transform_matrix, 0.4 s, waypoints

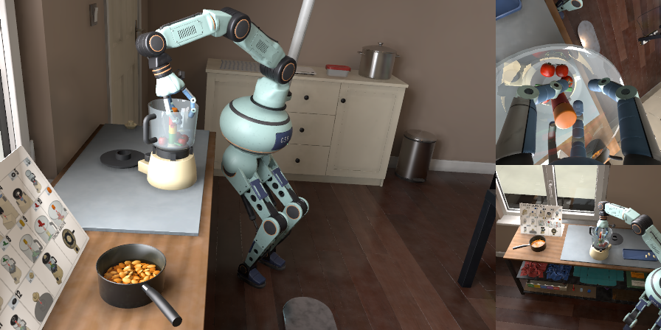R -31 -598 243, 31 27 -91, 92 -33 22, 36, tips 0 -26 146, 23 13 146, -23 13 147. Base. Camera 931 -1665 694, -50 77 -39, 82 57 9
matrix: 0.237 0.920 0.312 -0.031 0.905 -0.326 0.272 -0.598 0.352 0.218 -0.910 0.243; gripper: 0.036; thumb: 0.000 -0.026 0.146; index: 0.023 0.013 0.146; middle: -0.023 0.013 0.147
base: 0.000 0.000 0.000

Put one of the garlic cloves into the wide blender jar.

matrix: 0.237 0.920 0.312 -0.031 0.905 -0.326 0.272 -0.599 0.352 0.218 -0.910 0.248; thumb: 0.000 -0.025 0.146
base: 0.000 -0.001 0.000
